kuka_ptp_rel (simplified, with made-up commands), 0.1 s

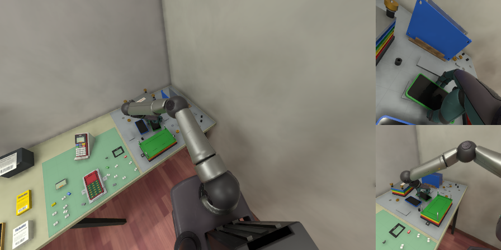R joints -11 76 46 53 102 -93 -44, 635 207 873, 0 0 -100, 18 -98 0, 60, tips 15 9 125, 24 84 125, 6 84 125, -10 40 64, -21 39 58. Torso joints 721. Base. Camera 15 134 1599, 58 -17 -80, -28 -96 0

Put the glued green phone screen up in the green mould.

PTP_REL {A1 0.12, A2 -0.19, A3 0.04, A4 0.30, A5 0.05, A6 -0.02, A7 0.09}
GRIP(44.7)
SET_index({index_x 0.0, index_y -1.9, index_z 0.0})
SET_middle({middle_x 0.0, middle_y -1.9, middle_z -0.3})
SET_ring({ring_x 0.0, ring_y 0.0, ring_z -1.6})
